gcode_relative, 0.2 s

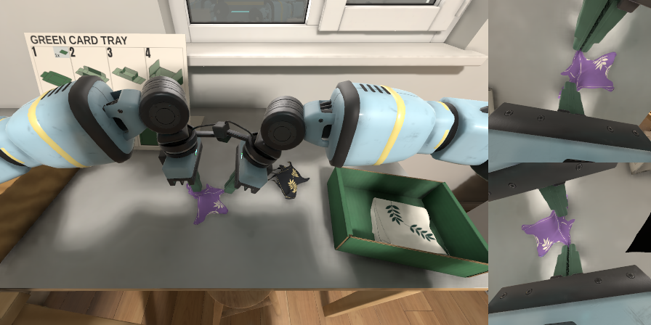R 507 33 796, 2 48 -88, 100 0 3, 2. L 507 112 799, -1 -6 -100, -100 -1 1, 0. Base. Head 0 46. Camera 241 0 1153, 70 0 -72, 0 -100 0

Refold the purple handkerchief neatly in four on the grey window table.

T1 G91 G1 X0.0 Y0.0 Z0.0 A0.0 B0.0 C0.0 S1.0
T2 G91 G1 X6.9 Y-11.3 Z0.8 A-5.6 B0.1 C0.0 S0.0
